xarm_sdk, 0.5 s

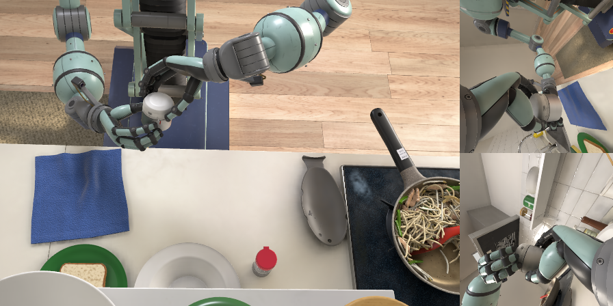R 612 34 231, -12 93 35, 95 0 32, 55, tips 15 13 124, 21 84 126, 4 83 126, -12 77 122. L 601 48 262, 57 -59 -57, 78 61 15, 56, tips 14 -11 124, 22 -82 125, 4 -82 125, -12 -77 122. Camera 1122 124 1112, -44 7 -90, 0 100 7
right.set_servo_cartesian([612.2, 34.2, 230.8, 42.5, -61.3, -128.6])
right.set_gripper_position(487)
right.move_thumb(15.3, 13.5, 124.3)
right.move_index(21.2, 83.5, 125.7)
right.move_middle(3.5, 83.4, 125.5)
right.move_ring(-12.3, 76.5, 121.7)
left.set_servo_cartesian([601.4, 48.2, 262.2, 165.4, 54.0, 116.3])
left.set_gripper_position(496)
left.move_thumb(13.9, -11.3, 124.1)
left.move_index(21.6, -82.5, 125.3)
left.move_middle(4.1, -82.2, 125.2)
left.move_ring(-12.4, -76.8, 122.0)

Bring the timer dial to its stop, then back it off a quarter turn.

right.set_servo_cartesian([611.7, 34.2, 230.7, 42.4, -61.3, -128.6])
right.set_gripper_position(355)
right.move_thumb(18.1, 48.0, 115.3)
right.move_index(20.5, 60.1, 122.4)
right.move_middle(4.6, 70.7, 123.3)
right.move_ring(-12.3, 76.3, 121.6)
left.set_servo_cartesian([599.5, 47.8, 263.0, 186.6, 56.6, 168.9])
left.set_gripper_position(364)
left.move_thumb(13.9, -25.3, 123.1)
left.move_index(20.3, -71.7, 124.4)
left.move_middle(5.1, -77.2, 124.2)
left.move_ring(-12.4, -76.7, 122.0)
